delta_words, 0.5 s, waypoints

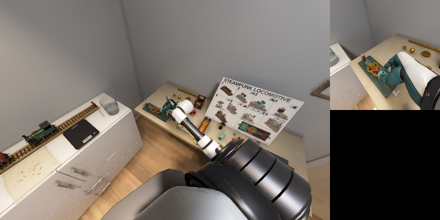R -11 592 543, -64 76 8, 13 0 99, 4, tips 16 33 124, 17 58 125, 6 45 63, -10 42 56, -22 42 51. Base. Head -34 48. Camera 677, 0 75 67, 100 0 0

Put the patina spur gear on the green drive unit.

R left 2 down 3 away 2 cw 4 tipright 2 close 3t501510497i501491497r500500500l500500500 B500500500
